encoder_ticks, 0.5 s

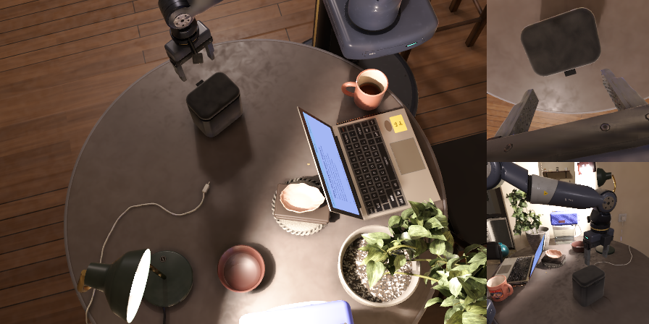R joints 80 44 59 4 78 -107, 173 -537 237, 7 3 -100, 45 -89 0, 85. Torso joints 464. Camera 942 -511 1450, -36 2 -93, 24 97 -7
2955,2550,2717,2097,2939,827,85,464

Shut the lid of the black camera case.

2963,2543,2690,2096,2974,821,110,464
